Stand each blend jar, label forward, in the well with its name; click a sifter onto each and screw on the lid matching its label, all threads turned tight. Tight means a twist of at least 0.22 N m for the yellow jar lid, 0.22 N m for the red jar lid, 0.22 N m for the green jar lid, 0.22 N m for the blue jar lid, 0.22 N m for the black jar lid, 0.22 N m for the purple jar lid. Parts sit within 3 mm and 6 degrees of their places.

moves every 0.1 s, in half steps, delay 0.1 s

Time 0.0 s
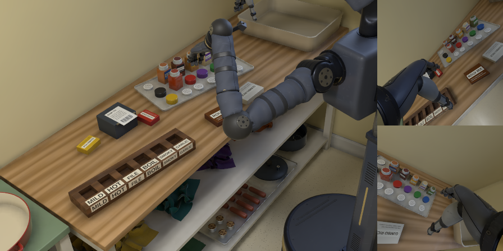C537 R543728736500600500443500582096t515488623i521606624m504606625r487607622l472604602e635696730 L502731636501600500557500418096t515512623i521394624m504394625r487393622l472396602e523735556

hold
R500496500 L500496500
R500486500e500486500 L500486500e500486500
R500474500e500472500 L500474500e500474500
R502462501e500462500 L502462501e500464500
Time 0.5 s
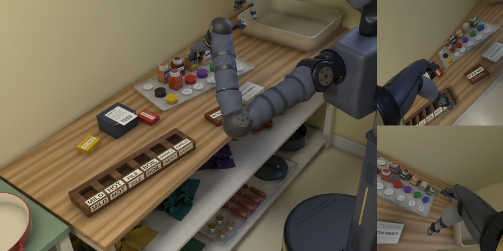C537 R543724736500600500443500582096t515488623i521606624m504606625r487607622l472604602e635693730 L502728636501600500557500418096t515512623i521394624m504394625r487393622l472396602e523732556

R502454501e500458500 L503452499e497456501
R502446501e501452498 L502446501e497450501
R500452500e501456498 L500454500e500454500
R500460500e500460500 L500460500e501460498
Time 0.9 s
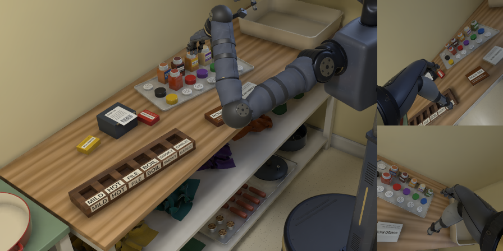C537 R543714736500600500443500582096t515488623i521606624m504606625r487607622l472604602e635683730 L502717636500600500557500418096t515512623i521394624m504394625r487393622l472396602e522722556

R500462500e500460500 L500460500e500460500
R500460500e500460500 L500460500e500460500
R502458501e500460500 L500460500e500460500
R503460499e500460500 L502460501e500460500
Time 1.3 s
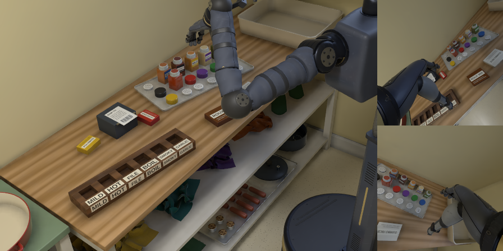C537 R543705736500600500443500582096t515488623i521606624m504606625r487607622l472604602e635674730 L502709636501600500557500418096t515512623i521394624m504394625r487393622l472396602e522713556

R500462500e500462500 L502460501e500462500
R500460500e500462500 L500460500e500462500
R500462500e500462500 L500462500e500462500
R500464500e502462501 L500464500e501464498
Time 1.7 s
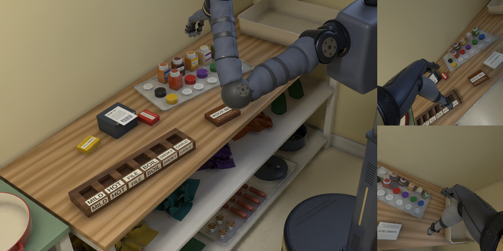C537 R543696736500600500443500582096t515488623i521606624m504606625r487607622l472604602e635666730 L502700636501600500557500418096t515512623i521394624m504394625r487393622l472396602e522704556

R502464501e502462501 L500464500e501464498
R502468501e501466503 L500468500e503468499
R500478500e501472504 L502478501e503476497
R500490500
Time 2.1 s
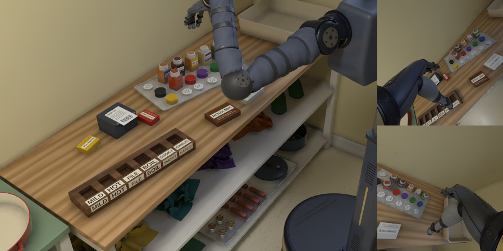C537 R543689736500600500443500582096t515488623i521606624m504606625r487607622l472604602e635658730 L502693636500600500557500418096t515512623i521394624m504394625r487393622l472396602e523697556

hold
hold
hold
hold
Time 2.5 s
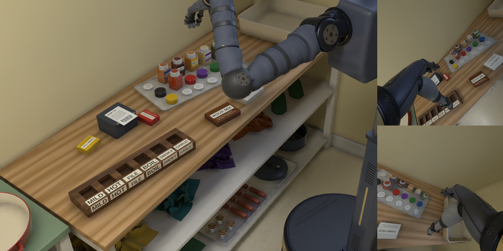C537 R543690736500600500443500582096t515488623i521606624m504606625r487607622l472604602e635658730 L502693636501600500557500418096t515512623i521394624m504394625r487393622l472396602e523697556

hold
B500500503
L500498500 B500500510
B500500518
B500500524
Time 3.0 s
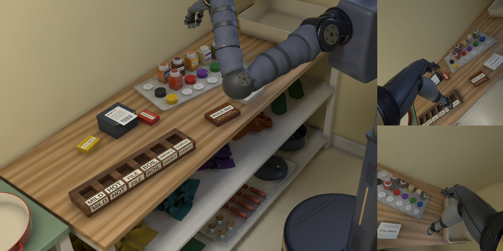C537 R541689734500600500442500581096t515488623i521606624m504606625r487607622l472604602e632658730 L502693633500600500559499419096t515512623i521394624m504394625r487393622l472396602e525697553

L499500496 B500500531
R499500497 B500500537
R499500497 B500500543
L501498498 B500500549
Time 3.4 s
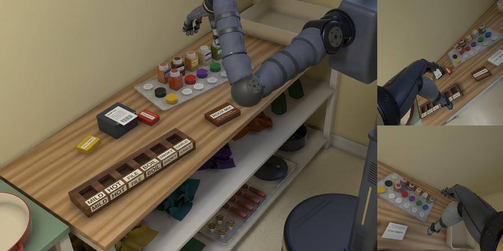C537 R530690723500600500434500575096t515488623i521606624m504606625r487607622l472604602e620658728 L501693618501600500567500425096t515512623i521394624m504394625r487393622l472396602e533697540

B500500554
R501498498 B500500559
L501500498 B500500564
R501498498 L503500499 B500500569
